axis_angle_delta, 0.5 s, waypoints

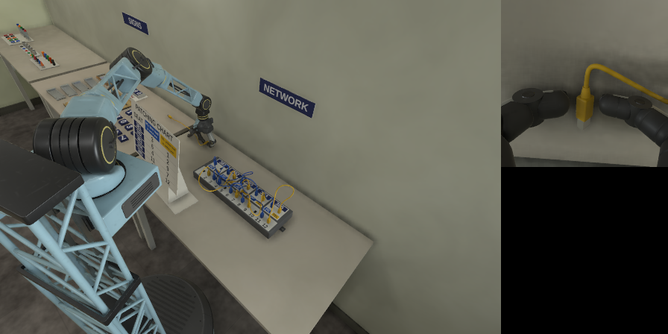R 846 157 5, 0 -5 -100, 33 94 -5, 27, tips 0 -26 158, 30 124 158, 0 24 160, -30 125 157. Base. Camera -250 -558 1050, 68 26 -69, 41 -91 6

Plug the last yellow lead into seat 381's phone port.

position: -0.1 0.0 -0.2; rotation: -0.94 0.09 -0.33 0.8; gripper: 2.0; thumb: 0.0 0.5 0.0; index: 0.0 0.0 -0.1; middle: 0.0 -0.4 0.1; ring: 0.0 -0.1 0.1
base: 0.0 0.0 0.0
